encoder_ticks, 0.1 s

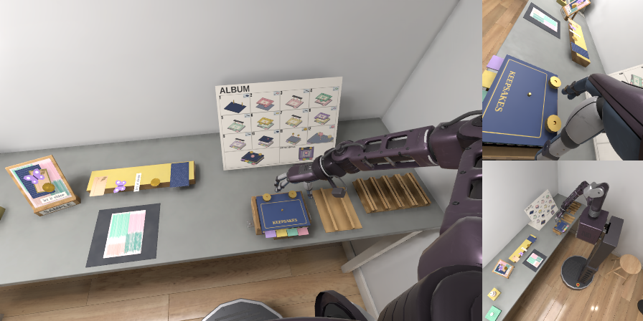R joints 80 61 -132 90 -28 20 95, 413 -255 949, -7 4 -100, 51 86 0, 81, tips 12 -10 103, 20 88 105, 5 89 105, -8 33 57, -18 32 51. Torso joints 864. Base. Camera 122 -21 1576, 57 -14 -81, -24 -97 0
2962,2738,551,3072,1726,2271,3123,81,12,-10,103,20,88,105,5,89,105,-8,33,57,-18,32,51,864,0,0,2048

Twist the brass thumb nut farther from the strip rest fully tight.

2953,2727,569,3053,1720,2312,3091,64,12,3,104,20,76,106,5,77,105,-9,34,56,-18,33,50,864,0,0,2048
